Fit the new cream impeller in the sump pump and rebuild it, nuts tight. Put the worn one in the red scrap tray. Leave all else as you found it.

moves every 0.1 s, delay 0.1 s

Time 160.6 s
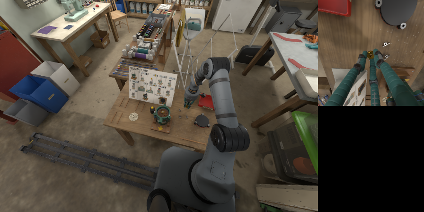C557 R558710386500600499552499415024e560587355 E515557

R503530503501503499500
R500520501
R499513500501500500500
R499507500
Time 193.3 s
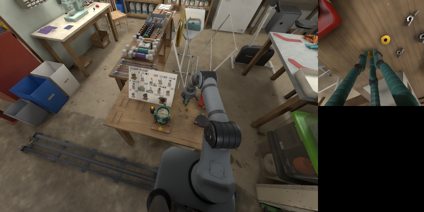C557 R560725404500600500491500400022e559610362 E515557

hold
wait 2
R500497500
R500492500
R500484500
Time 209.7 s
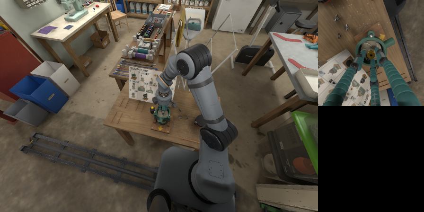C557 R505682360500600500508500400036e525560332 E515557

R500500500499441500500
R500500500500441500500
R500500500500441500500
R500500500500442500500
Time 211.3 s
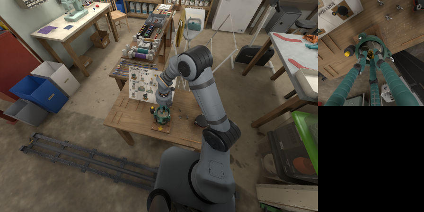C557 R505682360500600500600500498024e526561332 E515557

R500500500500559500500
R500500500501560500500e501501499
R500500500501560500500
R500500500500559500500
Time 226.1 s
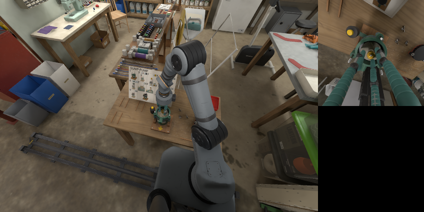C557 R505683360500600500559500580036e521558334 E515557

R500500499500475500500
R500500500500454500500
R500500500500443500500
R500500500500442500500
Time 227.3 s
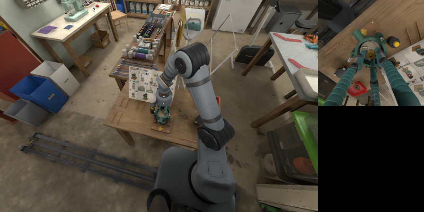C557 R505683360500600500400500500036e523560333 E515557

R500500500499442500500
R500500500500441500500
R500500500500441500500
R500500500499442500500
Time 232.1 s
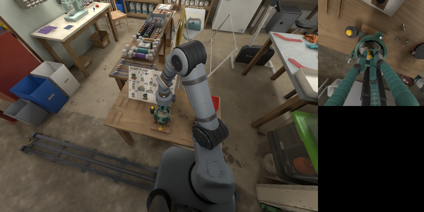C557 R505683360500600500564500577024e521558334 E515557

hold
R500498501
R500498501501500500512
hold
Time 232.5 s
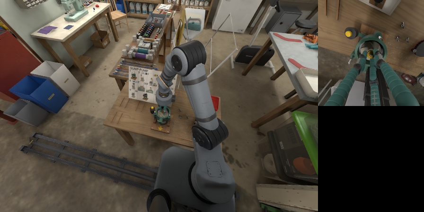C557 R505683360500600500566500575024e521558334 E515557

hold
hold
hold
hold
R500500499500476500500
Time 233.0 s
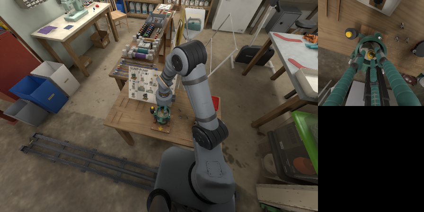C557 R505682360500600500566500575036e521558334 E515557

R500500499499451500500
R500501500499441500500
R500501500500442500500
R500501500500442501500
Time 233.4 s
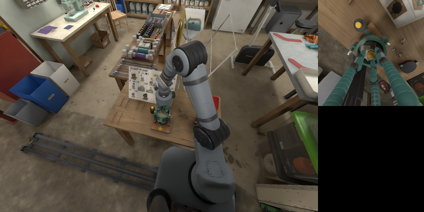C557 R505682360500600500514500599036e521559334 E515557

R500501500499441501500
R500501500499441500500
R500500500500445500464
R500500500500465501500
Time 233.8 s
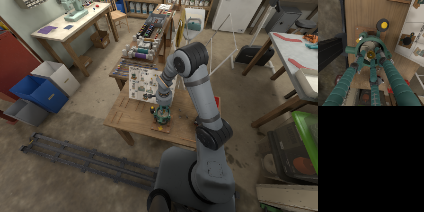C557 R505683360500600500434500575036e522560334 E515557

hold
R500500500500498500500
hold
hold
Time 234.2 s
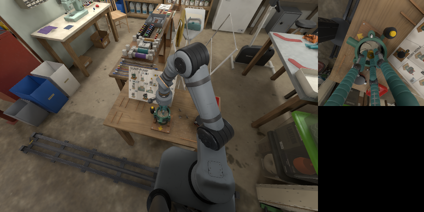C557 R505683360500600500414500550025e523560333 E515557

hold
hold
hold
hold
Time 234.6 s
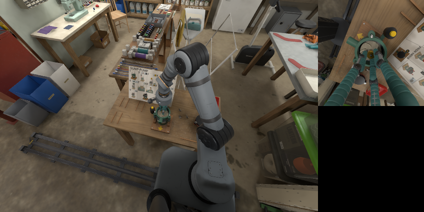C557 R505683360500600500413500550024e523560333 E515557

R500499500500525500500
R500499500500549500500
R500499499500561500500
R499499500500563500500
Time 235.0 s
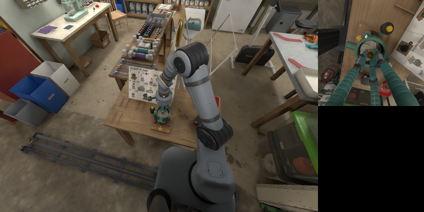C557 R505683360500600500433500574025e522559333 E515557

R500498501500565499500
R501498500500564500500
R500498499500564500500
R499497501501560499500
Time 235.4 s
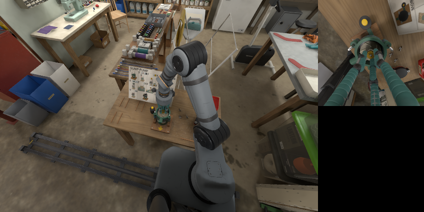C557 R505683359500600499514501599025e521559334 E515557

R500497501500540499500
R501498499500517500500
hold
hold
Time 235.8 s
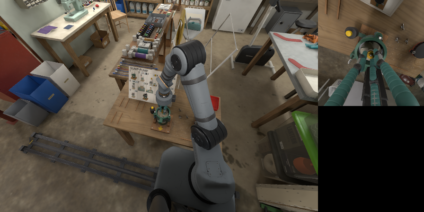C557 R505683360500600500564500577024e520558334 E515557

hold
R499497500
R499496499
hold
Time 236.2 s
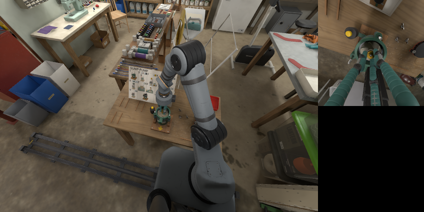C557 R505683360500600500564500576024e520558334 E515557

hold
R499496499500501500512
hold
hold
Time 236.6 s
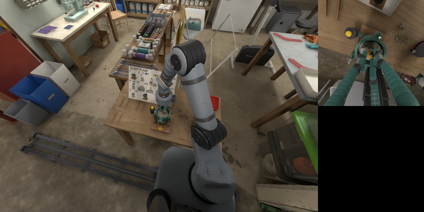C557 R505682360500600500565500576029e520558334 E515557

hold
hold
hold
hold
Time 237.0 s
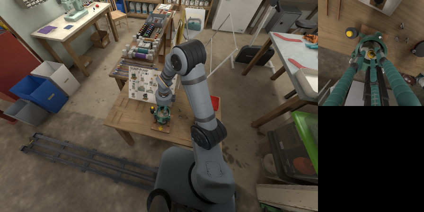C557 R505682359500600500565500576036e520557333 E515557

hold
hold
R501501501
R501502501
hold
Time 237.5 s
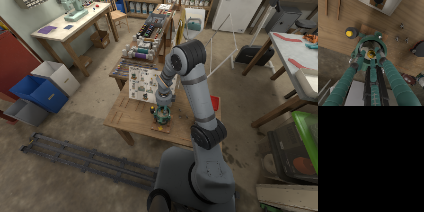C557 R505682360500600500565500576036e520558334 E515557

hold
hold
R500500500500475500500
R500500500500451501500
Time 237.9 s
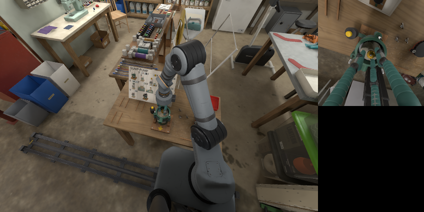C557 R505682360500600500562500578036e520558334 E515557

R500500500499442501500
R500500500500442500500
R499501500500440500500
R500501499499441500500
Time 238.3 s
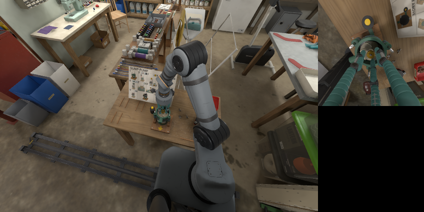C557 R505682360500600501482500598036e521558334 E515557

R500500500499442501500
R500500501500441501500
R500501500500440501500
R500501500500441500500
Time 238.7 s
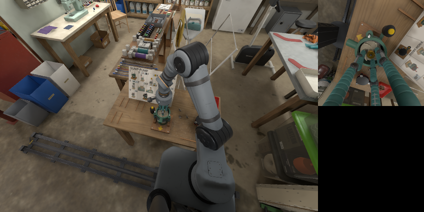C557 R505683360500600500413500549036e522559333 E515557

R500500500500442500500
R500500500499446500464
R500500500499466500500
R500500500500487500500
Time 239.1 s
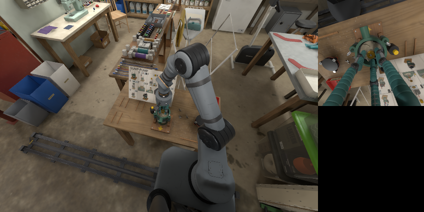C557 R505683360500600500404500471032e523560333 E515557

R500500500
hold
hold
hold
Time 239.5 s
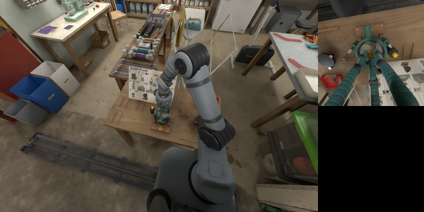C557 R505683360500600500406500466025e523560333 E515557

hold
hold
hold
R500500501500525500500
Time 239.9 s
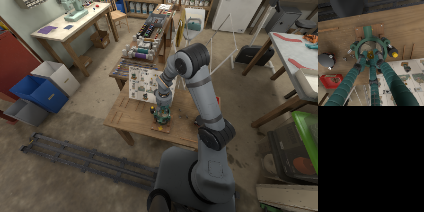C557 R505683360500600500406500466024e523560333 E515557

R500500501500549500500
R500500501500562500500e502500500
R501500500500563500500
R499500499501564501500
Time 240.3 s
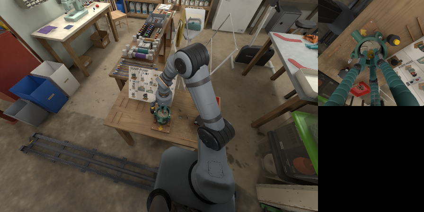C557 R505683360501600500404501528025e523560333 E515557

R499500501501565499500
R501500501499564499500
R501500499499564501500
R499499500501564500500
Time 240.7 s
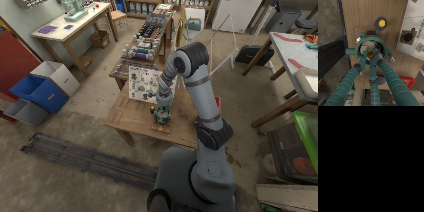C557 R505683359500600499459500591025e523560334 E515557

R500499501500565498500
R501499500499565499500
R499499499500561500500
R500499501500540500500
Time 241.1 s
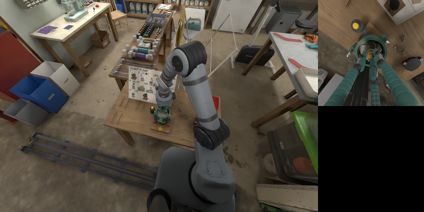C557 R505683360500600500543500590025e521559334 E515557

R501499500499518500500
hold
hold
hold
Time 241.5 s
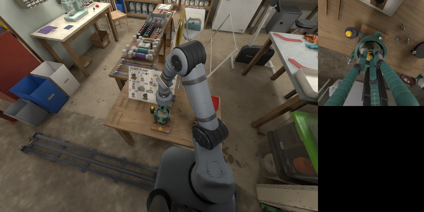C557 R505683360500600500564500577024e521559334 E515557

hold
hold
R499498499
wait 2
R499498499500501500512
hold
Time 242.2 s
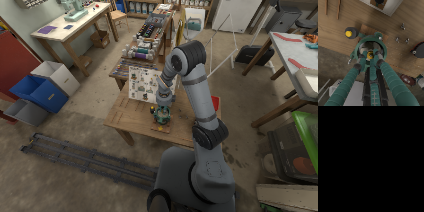C557 R505683360500600500564500577024e521558334 E515557

hold
hold
hold
hold
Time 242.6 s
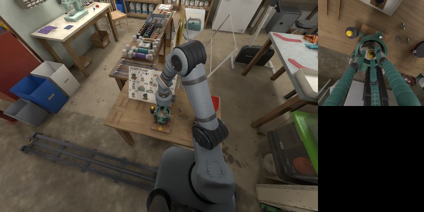C557 R505683360500600500565500576036e521558334 E515557

hold
hold
hold
hold
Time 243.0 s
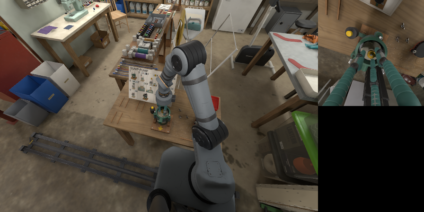C557 R505683360500600500565500576036e521558334 E515557

R501501500
hold
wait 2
R500496501
R500491500
